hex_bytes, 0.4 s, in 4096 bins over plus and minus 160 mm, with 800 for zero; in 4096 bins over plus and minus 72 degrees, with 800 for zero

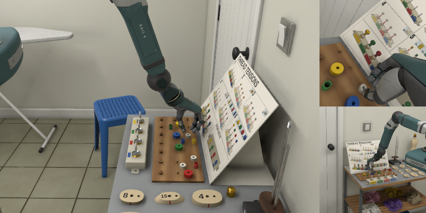R 102 571 920, -1 100 0, 96 1 27, 18, tips 15 31 124, 21 64 125, 4 64 125. Camera 615, 0 46 89, 100 0 0

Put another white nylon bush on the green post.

8078088F5800800800CA0800800800800800800800800800
